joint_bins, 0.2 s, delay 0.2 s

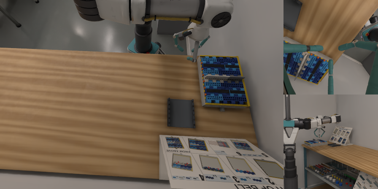R joints 116 71 -112 103 -83 87 91, 478 -350 134, 2 1 -100, -50 87 0, 46, tips 0 -29 167, 25 15 167, -25 14 168. Torso joints 346. Base. Camera 511 -807 682, -19 28 -94, 84 55 0

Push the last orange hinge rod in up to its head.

128 128 128 128 129 128 128 67 128 128 128 128 128 128 128 128 128 128 128 128 128
